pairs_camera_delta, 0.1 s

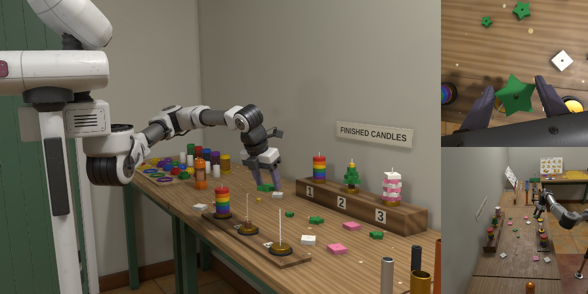R 144 112 1243, 30 86 42, 71 9 -70, 58. Base. Camera 483, -3 -99 -17

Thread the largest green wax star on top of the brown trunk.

position x=-18 y=-1 z=+0 rotation rx=-0.4 ry=-0.6 rz=+0.0 grip=-6 | base forward=+0 left=+0 turn_left=+0.0
